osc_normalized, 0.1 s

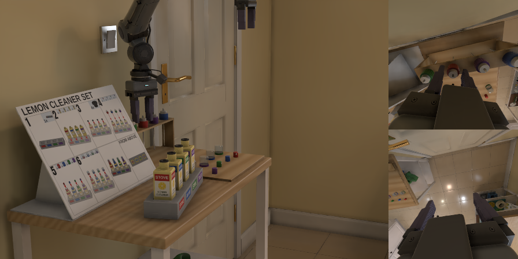R 349 -394 410, 0 0 -100, 0 -100 0, 94. L 482 200 142, 0 0 -100, -40 -92 0, 43. Base. Camera -477 1834 505, 42 -88 -21, -90 -43 -1

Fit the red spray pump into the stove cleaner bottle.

[0.000, 0.000, 0.000, 0.000, 0.000, 0.000, -1.00, 0.001, 0.000, -0.026, 0.000, 0.000, 0.000, 0.09, 0.000, 0.000, 0.000]
